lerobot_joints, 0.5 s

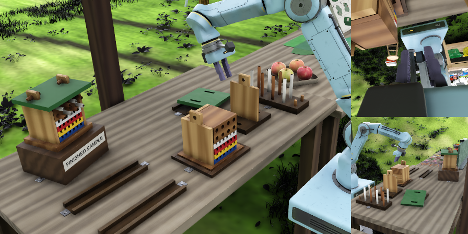R joints -3 27 13 83 -38 117 -23, 502 109 237, -42 0 -91, 0 -100 0, 23. Torso joints 472. Base. Camera -293 1087 771, 64 -61 -47, -71 -70 -8
{"j1.pos": -3.0, "j2.pos": 26.8, "j3.pos": 13.1, "j4.pos": 82.6, "j5.pos": -38.1, "j6.pos": 116.9, "j7.pos": -23.3, "grip.pos": 32, "t1.pos": 472.1, "forward.pos": 0.0, "left.pos": 0.0, "turn_left.pos": 0.0}

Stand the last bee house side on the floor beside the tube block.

{"j1.pos": 6.8, "j2.pos": 28.3, "j3.pos": 9.7, "j4.pos": 81.6, "j5.pos": -42.6, "j6.pos": 117.9, "j7.pos": -36.6, "grip.pos": 32, "t1.pos": 472.1, "forward.pos": 0.0, "left.pos": 0.0, "turn_left.pos": 0.0}
